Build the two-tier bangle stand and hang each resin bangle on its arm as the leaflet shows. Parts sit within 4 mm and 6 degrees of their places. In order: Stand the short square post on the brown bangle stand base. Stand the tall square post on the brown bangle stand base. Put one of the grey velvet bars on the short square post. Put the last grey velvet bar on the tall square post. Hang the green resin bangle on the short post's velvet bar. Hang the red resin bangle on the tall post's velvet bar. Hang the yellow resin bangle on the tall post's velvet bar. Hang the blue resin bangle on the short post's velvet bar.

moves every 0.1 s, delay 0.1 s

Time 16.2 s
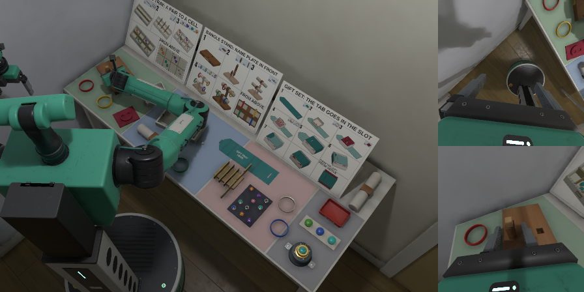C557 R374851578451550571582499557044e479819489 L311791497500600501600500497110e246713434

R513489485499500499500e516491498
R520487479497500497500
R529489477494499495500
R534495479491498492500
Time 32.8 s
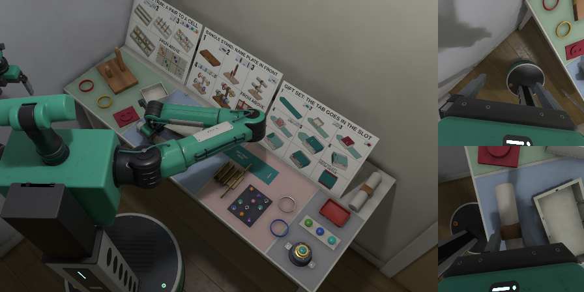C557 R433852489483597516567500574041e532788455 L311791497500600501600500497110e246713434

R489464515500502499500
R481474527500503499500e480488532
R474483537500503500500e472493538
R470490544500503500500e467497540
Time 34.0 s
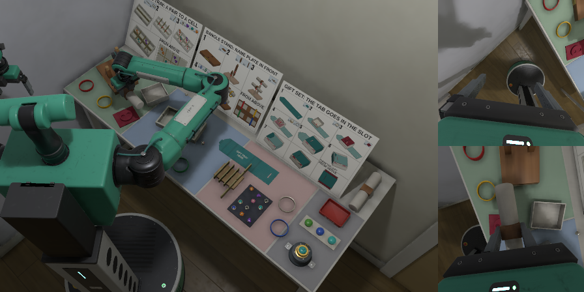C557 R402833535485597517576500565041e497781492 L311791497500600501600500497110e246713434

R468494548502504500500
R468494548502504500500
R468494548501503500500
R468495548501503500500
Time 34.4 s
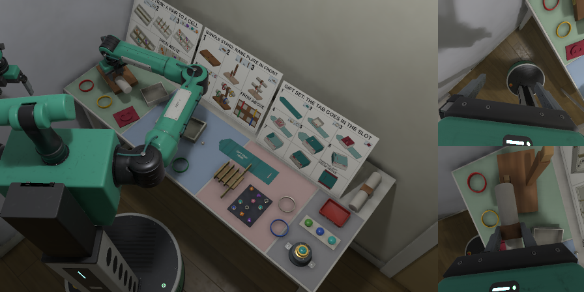C557 R389831555486597518579500561041e478780500 L311791497500600501600500497110e246713434

R469496546501503500500
R474500539502503500500
R481505530502502501500
R490509518
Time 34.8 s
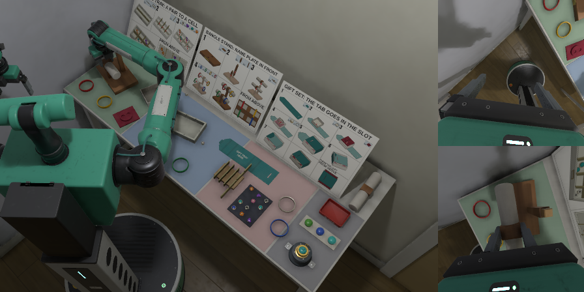C557 R376830574487597518582500558041e456779505 L311792497500600501600500497110e246713433

R497509508501501500500
hold
R501501499
hold
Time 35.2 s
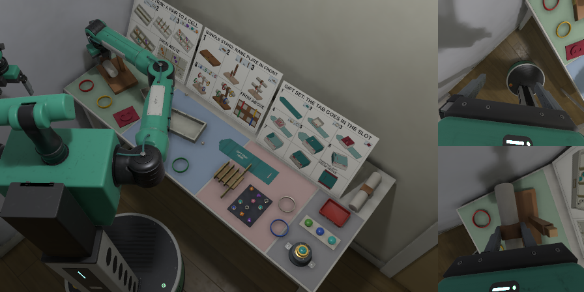C557 R373833579487597520582499557041e449780506 L311791497500600501600500497110e246713434

hold
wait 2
R502499499
hold
hold
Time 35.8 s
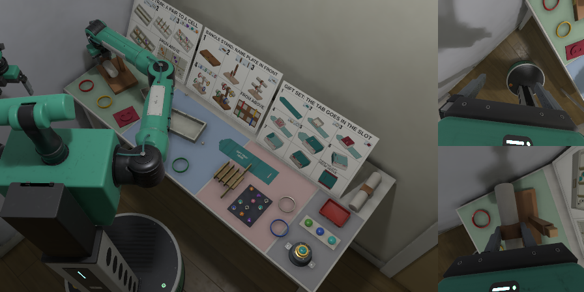C557 R373834579487597520582499557041e450780506 L311791497500600501600500497110e246713433

R501498498
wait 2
R501499498
R501501497500500501500
R501503497
R501505497
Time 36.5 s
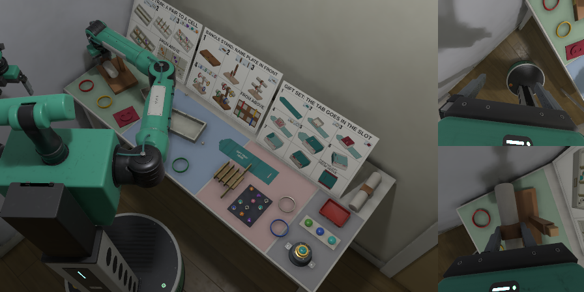C557 R373834578487597520582500557041e450780505 L311791497500600501600500497110e246713433

R501507497
R501508498
R501509499
R501509499
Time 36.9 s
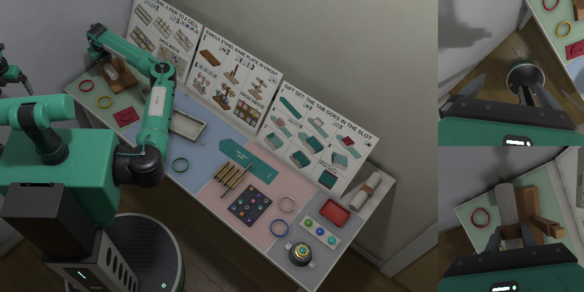C557 R373838578486597520582500557041e451782505 L311791497500600501600500497110e246713433

R501506499
R501503499
R501501498
hold
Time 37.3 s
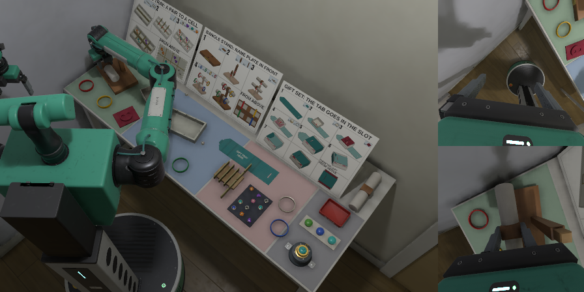C557 R373840578487597520582500557041e450784505 L311791497500600501600500497110e246713433

hold
hold
R501501499500500500525
hold
hold
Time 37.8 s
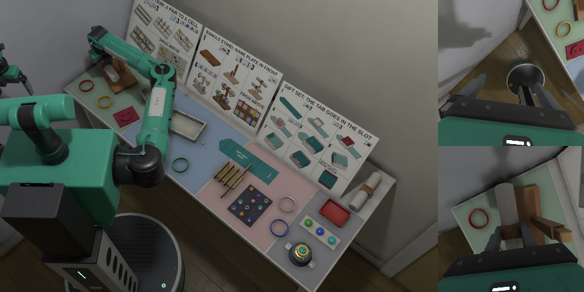C557 R373840578487597520582500557051e451784505 L311791497500600501600500497110e246713434

hold
R502493498
R503486496
R508478492
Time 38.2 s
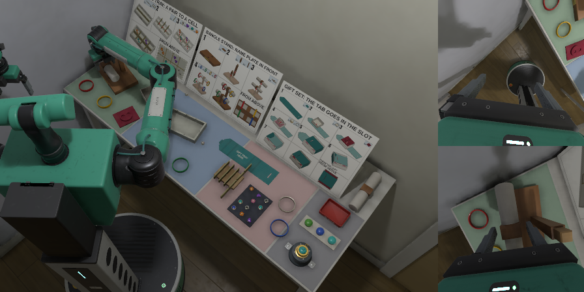C557 R373839578487597520582500557066e451784505 L311791497500600501600500497110e246713434

R515475487500501500500
R526478481501503500500
R538487475501505500500
R546496470502506500500
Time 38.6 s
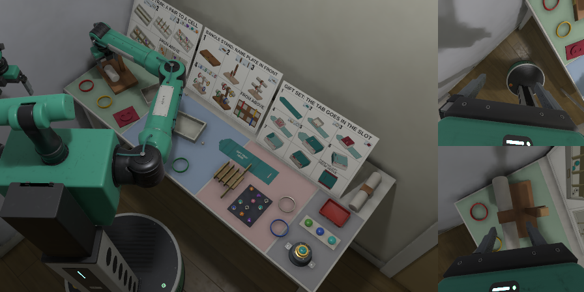C557 R380831572487597522584499554066e460779505 L311791497500600501600500497110e246713434

R549500469502506500500
R550502468502506500500
R550502468501506500500
R551502467502507500500e552500475
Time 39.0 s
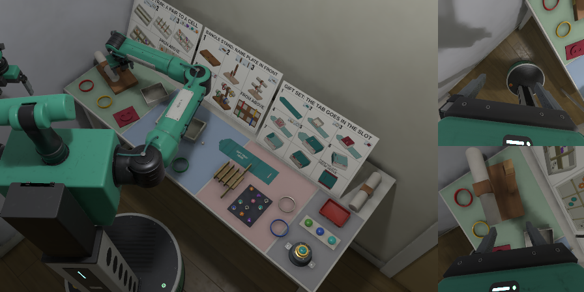C557 R400831559489596526588497547066e483779498 L311791497500600501600500497110e246713433

R551502467502507500500e549497473
R551502468502507500500e547499470
R550502468501506500500
R549502468501506500500
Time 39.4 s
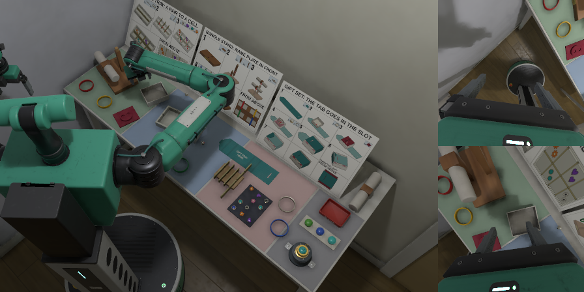C557 R421831546492595531593496538066e505779487 L311791497500600501600500497110e246714433

R550503468502507500500
R550502468502507499500
R550501468502507499500
R549501469502506500500
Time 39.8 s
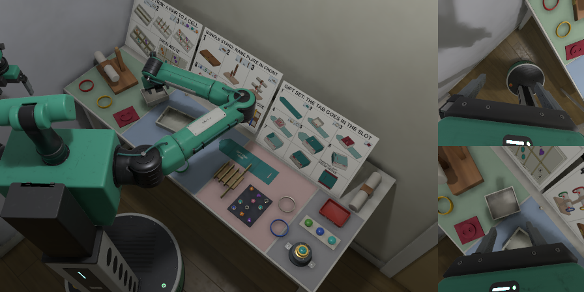C557 R441832533495594534596494529066e522780470 L311791497500600501600500497110e246713434

R549501469502506500500e534496448
R549502468502507500500e530494446
R548501468502507500500
R548501469502506500500
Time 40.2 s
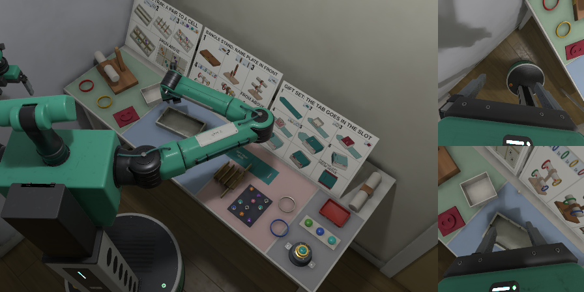C557 R462833520498593538598494519066e537778448 L311791497500600501600500497110e246714433

R548501469502506499500
R548501469502507499500
R548501469502507500500
R548501469502507500500
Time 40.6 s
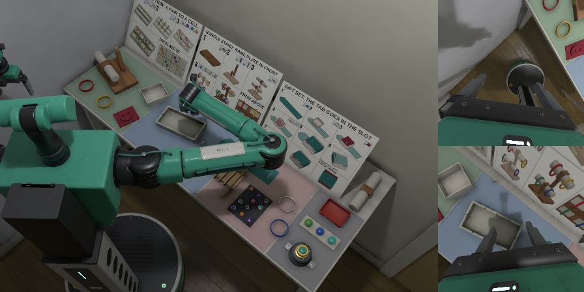C557 R482834507503591541599493510066e545777422 L311791497500600501600500497110e246714433

R548502469502507500500
R548502469502506500500
R548501469502506500500
R549501468502507500500
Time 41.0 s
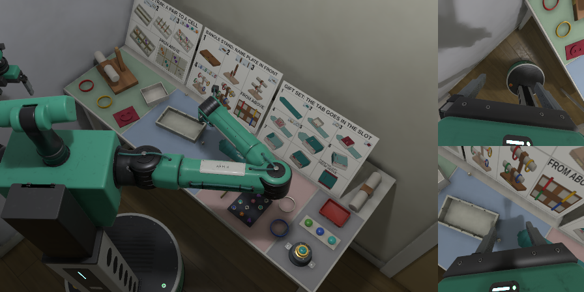C557 R503835494506590543600493500066e545774394 L311791497500600501600500497110e246714434

R548501469503507500500
R548501469503507499500e483490447
R549501469502506499500e482493452
R548501470502506500500e481494458 Le500498502
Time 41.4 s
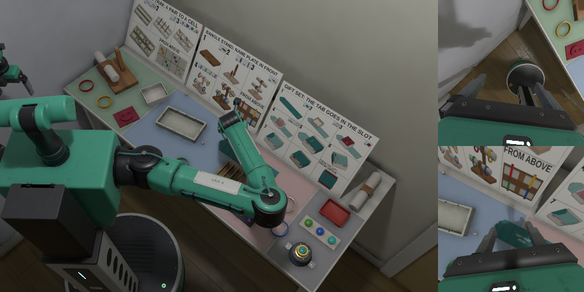C557 R523835481511588546599492490066e539769369 L311791497500600501600500497110e246714434

R548502469502507500500e480495461
R548501469503507500500
R549500469503507500500
R549501469502507499500e484497476
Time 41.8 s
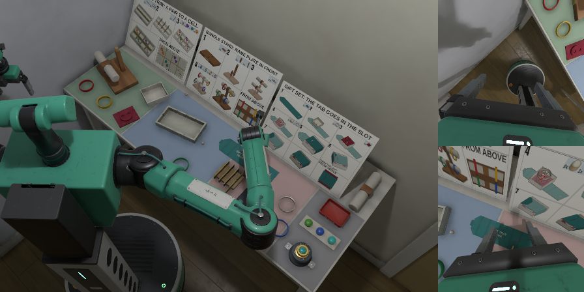C557 R543836468515587548598493481066e530767353 L311791497500600501600500497110e246714434

R549501469502507499500e485500478
R549501469503506500500e486501481
R549501469503506500500e488502485
R549501469502507499500e490505487
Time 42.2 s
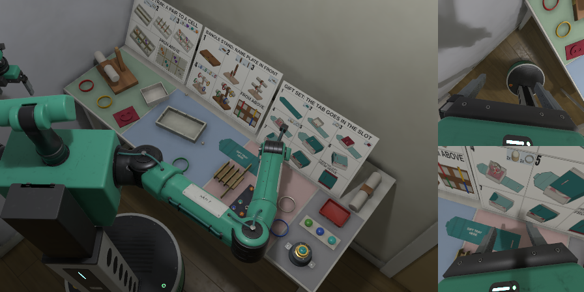C557 R564837454520585549596494472066e524766343 L311791497500600501600500497110e246713434

R549501469502507499500e492508489
R549501468502507500500e494509492
R550500468503507500500e497511496
R549501468502507499500e499514498
